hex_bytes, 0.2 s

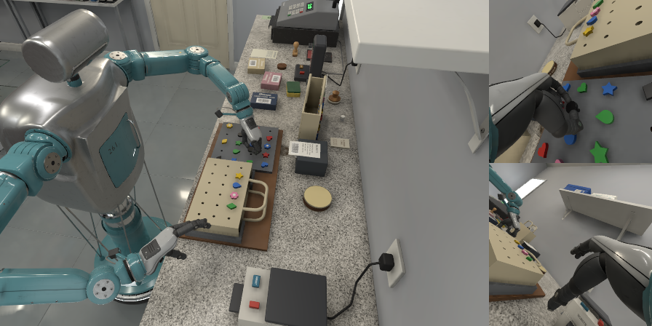R -132 705 408, 65 63 41, 52 -77 37, 96, tips 15 -12 123, 21 106 124, 4 106 125. L 26 817 857, 0 100 0, -61 1 79, 11, tips 17 -28 106, 18 -63 108, 7 -44 70. Base. Camera 859, 0 72 70, 100 0 0

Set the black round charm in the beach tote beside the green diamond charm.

80080080080080080000080080080080080080080080080087979662A800800800EDA8008008008008008008007FF7EB800800800
